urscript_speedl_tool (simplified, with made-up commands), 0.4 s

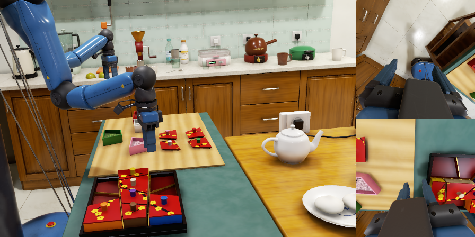R -114 432 1073, 0 100 -1, 31 -1 -95, 34. L -385 363 1917, 0 100 0, 57 0 -82, 94. Base. Camera 531, -2 31 95, 100 5 0

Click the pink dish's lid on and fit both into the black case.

right: speedl(in_tool([0.118, -0.265, -0.001, 0.00, 0.00, 1.17]), a=5)
right: rq_move(160)
left: speedl(in_tool([0.000, 0.000, 0.000, 0.00, 0.00, 0.00]), a=5)
left: rq_move(0)
set_base([0.000, 0.000, 0.000])
